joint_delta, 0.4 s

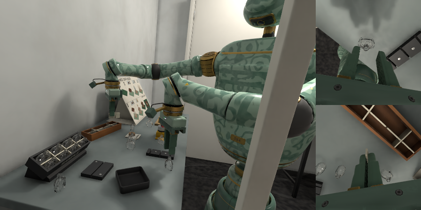R joints 70 65 -62 89 116 -113 67, 492 -438 116, 0 0 -100, -16 -99 0, 2. L joints 75 -3 -81 83 107 -120 109, 417 -86 79, 0 0 -100, -25 -97 0, 30. Torso joints 320. Base. Camera 774 332 343, -56 -80 -21, -82 56 8

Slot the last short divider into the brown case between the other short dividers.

R512487479394469547759498 L500500500500500500500500 B500500500
